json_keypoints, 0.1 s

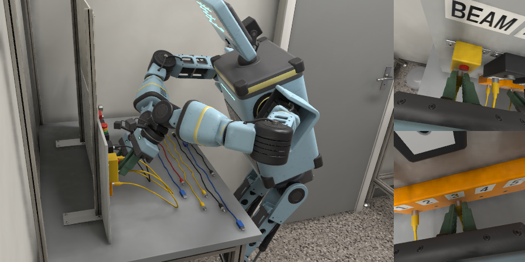R 585 100 94, 65 6 -76, 11 -99 1, 12. L 561 330 223, 62 5 -78, 10 -99 1, 13. Base. Camera 623 1333 848, -24 -87 -44, -97 23 7
{"right": {"points": [507.1, 92.8, 184.4, 583.5, 116.1, 93.4, 587.0, 84.1, 93.8]}, "left": {"points": [487.3, 323.2, 317.2, 563.1, 313.4, 223.3, 559.7, 346.0, 222.8]}, "base": [0.0, 0.0, 0.000]}

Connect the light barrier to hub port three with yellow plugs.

{"right": {"points": [508.7, 91.4, 183.0, 586.1, 109.2, 92.5, 588.3, 88.9, 92.6]}, "left": {"points": [486.9, 323.2, 317.4, 562.4, 319.8, 223.7, 560.3, 339.7, 223.4]}}
